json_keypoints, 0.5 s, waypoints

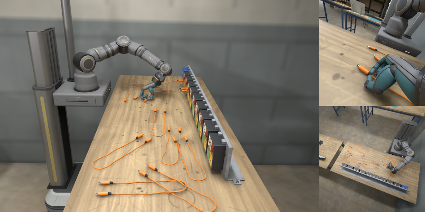R 417 -76 858, -4 -42 -91, -99 16 -3, 0, tips 15 28 90, 16 45 91, 5 37 62. Base. Camera 447 -1447 1422, 3 92 -40, 100 -2 3
{"arm": {"points": [421.5, -25.0, 966.2, 426.7, -77.1, 857.8, 406.9, -74.0, 857.2], "thumb": [15.0, 28.1, 90.3], "index": [15.8, 44.8, 91.3], "middle": [5.4, 36.7, 62.3]}, "base": [0.0, 0.0, 0.000]}

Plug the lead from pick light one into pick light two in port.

{"arm": {"points": [418.1, -15.3, 1012.9, 436.4, -64.2, 904.4, 416.4, -65.0, 903.2], "thumb": [15.1, 30.5, 88.9], "index": [16.8, 41.7, 90.3], "middle": [5.5, 36.7, 57.6]}, "base": [-0.1, 0.0, 0.000]}
